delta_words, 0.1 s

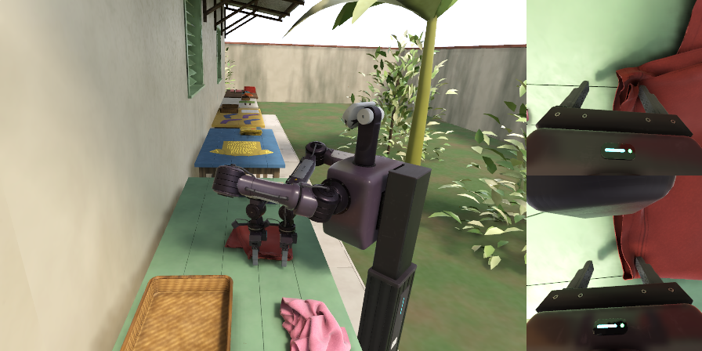R 111 798 1162, -4 99 -11, 6 11 99, 78. L -5 799 1172, 3 99 -11, 6 11 99, 92. Base. Camera 1625, 1 35 94, 100 -3 0

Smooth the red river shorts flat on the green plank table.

R down 1 near 6 tipnear 1 close 6 L left 1 near 6 tipnear 1 close 17 B500500500
